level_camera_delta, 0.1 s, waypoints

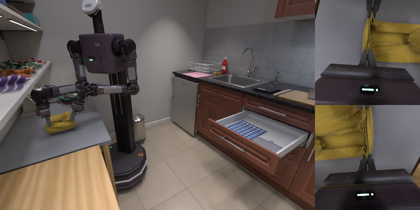R -717 491 864, 0 100 0, 57 0 -82, 4. L -610 491 934, -43 85 -30, -57 0 82, 4. Base. Camera 1356, -1 39 92, 100 2 0

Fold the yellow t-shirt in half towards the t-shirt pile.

R501500500500500500499 L500500501500500500498 B468456500
